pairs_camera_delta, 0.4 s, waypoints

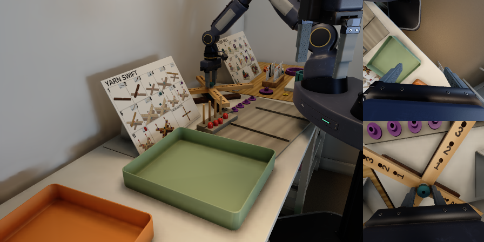R 148 -190 1443, 4 91 42, -68 33 -65, 42. L 254 -108 530, 4 90 42, 16 41 -90, 110. Base. Camera 540, -3 -91 -42

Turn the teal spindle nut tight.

R: position x=+0 y=+0 z=+0 rotation rx=-1.8 ry=-45.8 rz=-21.5 | L: position x=+0 y=+0 z=+0 rotation rx=+0.1 ry=+0.0 rz=+0.0 | base forward=+0 left=+0 turn_left=+0.0
